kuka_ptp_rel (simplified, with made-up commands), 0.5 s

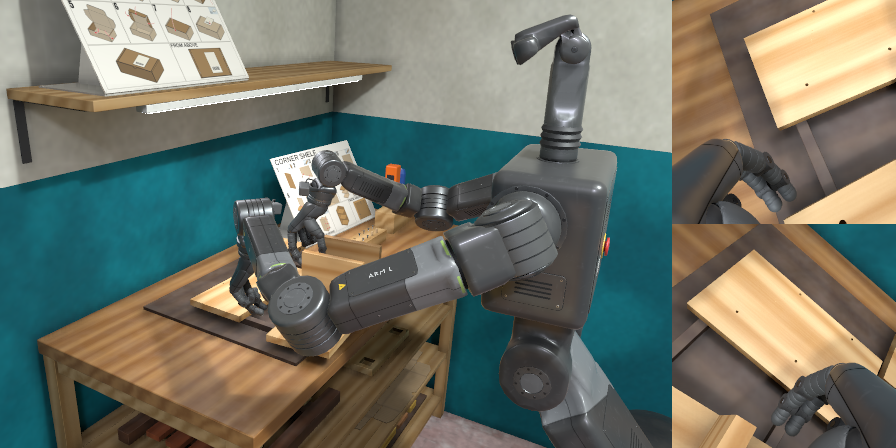R joints 62 17 -48 83 46 -101 44, 527 -79 142, -38 5 -92, 92 5 -38, 38, tips 15 20 124, 23 73 125, 6 73 126, -10 40 67, -21 39 59. L joints 62 27 -55 81 61 -92 52, 518 115 106, -48 -23 -85, -86 -5 50, 38, tips 15 -20 124, 23 -73 125, 6 -73 125, -10 -40 66, -21 -39 60. Torso joints 314. Base. Camera -106 1038 689, 43 -84 -34, -88 -47 3

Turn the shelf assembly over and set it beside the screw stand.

R: PTP_REL {A1 0.05, A2 -2.78, A3 -0.64, A4 -9.80, A5 1.78, A6 0.81, A7 -4.04}
R: GRIP(37.5)
L: PTP_REL {A1 -0.03, A2 -0.04, A3 0.02, A4 -0.19, A5 0.09, A6 0.05, A7 -0.14}
L: GRIP(38.3)
